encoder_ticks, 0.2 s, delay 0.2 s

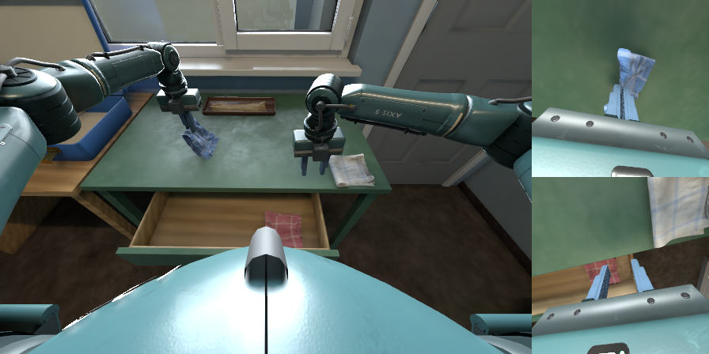R joints 87 33 -90 100 -95 93 -113, 454 -128 827, 0 -8 -100, 1 -100 8, 38. L joints 93 21 -106 39 105 -82 17, 639 251 833, 1 -3 -100, 0 -100 3, 3. Torso joints 284. Base. Head 0 50. Camera 106 0 1208, 65 0 -76, 0 -100 0
3032,2422,1022,3189,967,3105,763,38,3110,2291,844,2495,3241,1112,2236,3,284,0,0,2048,2049,2614

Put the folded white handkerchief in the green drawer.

3024,2478,1018,3097,952,3083,616,38,3162,2295,858,2540,3231,1059,2287,5,284,0,0,2048,2049,2614
